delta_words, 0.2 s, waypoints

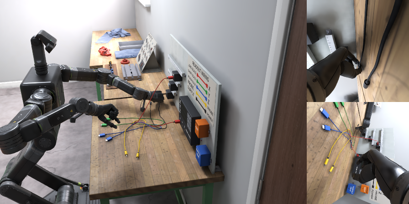R -203 716 1215, 70 71 -13, 19 0 98, 19, tips 15 23 124, 15 71 126, 7 44 74, -10 41 66, -21 39 59. L 20 897 1818, 17 61 78, -99 9 14, 0, tips 13 -36 124, 16 -57 127, 7 -43 68, -9 -40 61, -21 -40 55. Base. Camera 908, -1 44 90, 100 3 0

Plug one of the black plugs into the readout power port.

R right 0 close 1t500501500m500500499r500500500l500500500 L left 1 down 3 away 1 tipaway 0t504480493i504524490m500500497r500500497l500500498 B500500500
